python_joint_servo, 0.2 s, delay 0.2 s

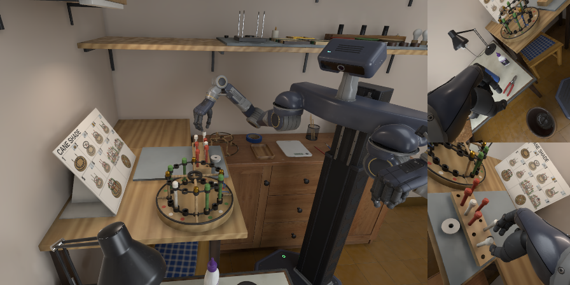R joints 103 73 -48 94 92 -99 -26, 320 -510 153, 0 0 -100, 98 22 0, 28, tips 15 25 124, 24 68 125, 6 68 125, -10 40 66, -22 40 60. L joints 101 83 -30 121 126 -105 0, 248 298 232, 0 -1 -100, -82 57 0, 7, tips 15 -31 125, 15 -62 125, 6 -44 74, -10 -41 66, -21 -39 59. Torso joints 559. Base. Camera 892 497 639, -48 -76 -44, -85 52 3
right.servo_j([1.802, 1.273, -0.840, 1.648, 1.600, -1.730, -0.457])
right.gripper.move(0.028)
right.move_thumb(0.015, 0.025, 0.124)
right.move_index(0.024, 0.068, 0.125)
right.move_middle(0.006, 0.068, 0.125)
right.move_ring(-0.010, 0.040, 0.066)
right.move_little(-0.022, 0.040, 0.060)
left.servo_j([1.766, 1.454, -0.528, 2.120, 2.194, -1.837, -0.007])
left.gripper.move(0.007)
left.move_thumb(0.015, -0.031, 0.125)
left.move_index(0.015, -0.062, 0.125)
left.move_middle(0.006, -0.044, 0.074)
left.move_ring(-0.010, -0.041, 0.066)
left.move_little(-0.021, -0.039, 0.059)
torso.move(0.559)
base.move(0.000, 0.000, 0.000)

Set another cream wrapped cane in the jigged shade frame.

right.servo_j([1.821, 1.213, -0.868, 1.676, 1.561, -1.712, -0.483])
right.move_thumb(0.015, 0.026, 0.124)
left.move_thumb(0.015, -0.032, 0.125)
left.move_index(0.015, -0.063, 0.125)
left.move_middle(0.006, -0.044, 0.075)
